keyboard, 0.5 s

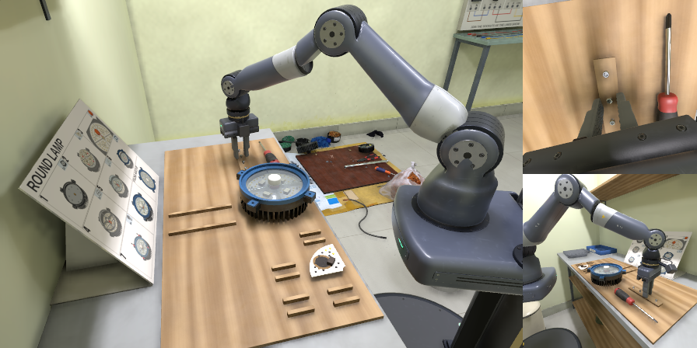R -77 513 961, 0 100 0, 92 0 39, 23. Camera 545, -1 52 85, 100 2 0

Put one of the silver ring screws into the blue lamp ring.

> x23
